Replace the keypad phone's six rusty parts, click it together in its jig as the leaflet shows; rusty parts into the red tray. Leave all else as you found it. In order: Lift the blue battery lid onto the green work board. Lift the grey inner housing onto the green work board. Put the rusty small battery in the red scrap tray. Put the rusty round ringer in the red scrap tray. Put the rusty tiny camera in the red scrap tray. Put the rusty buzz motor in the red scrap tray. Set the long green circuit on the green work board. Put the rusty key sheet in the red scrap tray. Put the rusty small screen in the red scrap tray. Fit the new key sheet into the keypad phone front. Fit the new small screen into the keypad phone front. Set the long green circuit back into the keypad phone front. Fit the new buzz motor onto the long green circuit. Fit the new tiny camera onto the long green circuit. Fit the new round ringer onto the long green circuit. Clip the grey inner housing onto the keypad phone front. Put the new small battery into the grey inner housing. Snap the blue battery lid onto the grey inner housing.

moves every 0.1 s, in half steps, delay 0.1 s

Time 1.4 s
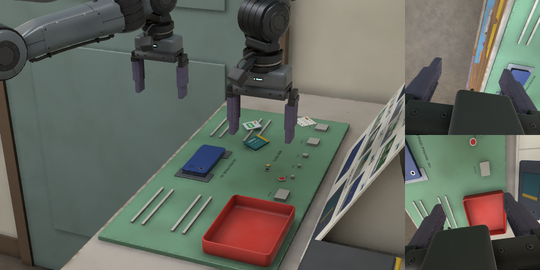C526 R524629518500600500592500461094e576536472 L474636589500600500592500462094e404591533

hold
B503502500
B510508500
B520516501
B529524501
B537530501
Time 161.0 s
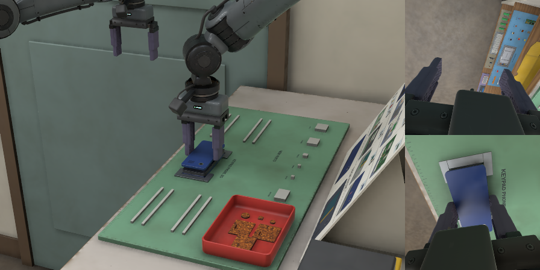C526 R498658554500600500593500462052e552546516 L454636654500600500593500463094e385591596

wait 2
R498502499
R498506499
R500508500
R500506500
R500506500
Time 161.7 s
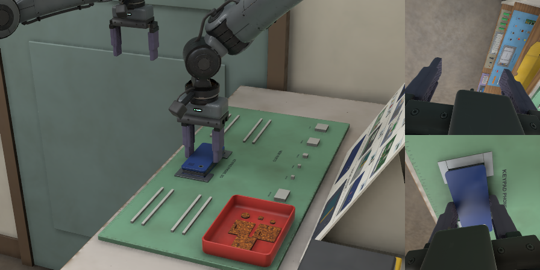C526 R498659554500600500593500462052e552547516 L454636654500600500593500463094e385591596

hold
R500502500
hold
R500502500
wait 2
R500506500
R500512500
R500514500
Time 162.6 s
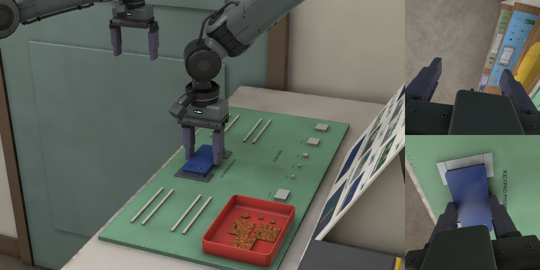C526 R498660554500600500593500462052e551547516 L454636654500600500593500463094e385591596

R500516500
R500518500
hold
R500512500
R500506500
R500502500
R500500500
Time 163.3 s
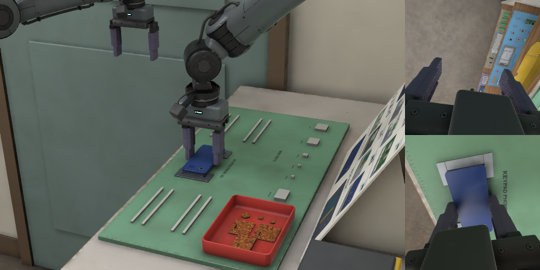C526 R498660554500600500593500462052e551548516 L454636654500600500593500463094e385591596

hold
hold
hold
R500500500500500500528
hold
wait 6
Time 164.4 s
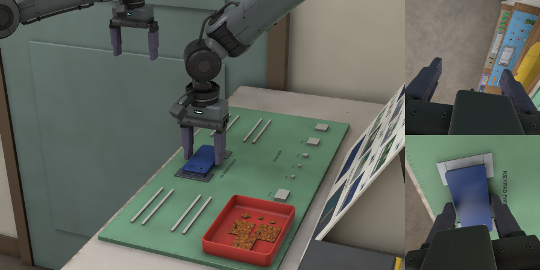C526 R498660554500600500593500462066e551547516 L454636654500600500593500463094e385591596

hold
hold
R500498500
R500492500
R500480500
R500466500
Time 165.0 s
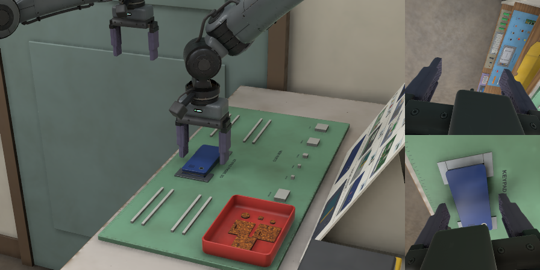C526 R498659554500600500593500462080e552547516 L454636654500600500593500463094e385591596

R501452498
R500438500
R500432500
R500436500
R502446501
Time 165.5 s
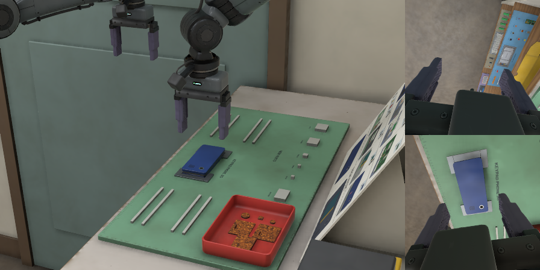C526 R498643554500600501593500462080e554540514 L454636654500600500593500463094e385591596

R500458500
R500474500
hold
hold
R500500500
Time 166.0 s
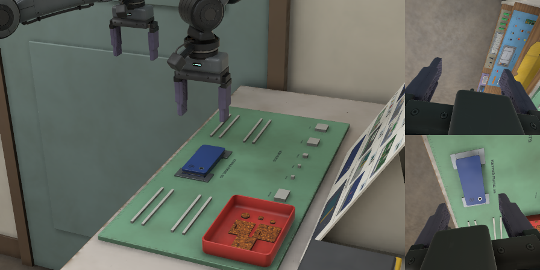C526 R498635554500600500593500462080e555536514 L454636654500600500593500463094e385591596

hold
hold
hold
hold
hold
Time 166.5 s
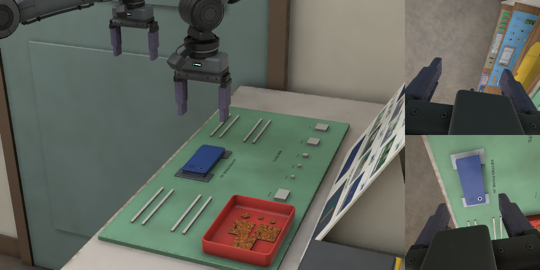C526 R498635554500600500593500462080e555536514 L454636654500600500593500463094e385591596

hold
hold
hold
hold
hold
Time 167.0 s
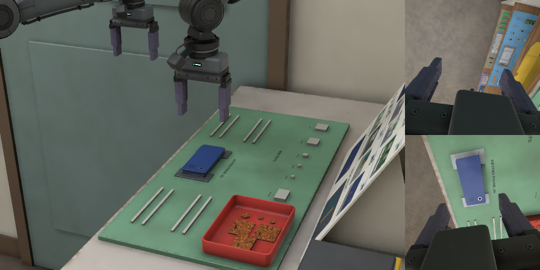C526 R498635554500600500593500462080e555536514 L454636654500600500593500463094e385591596

done
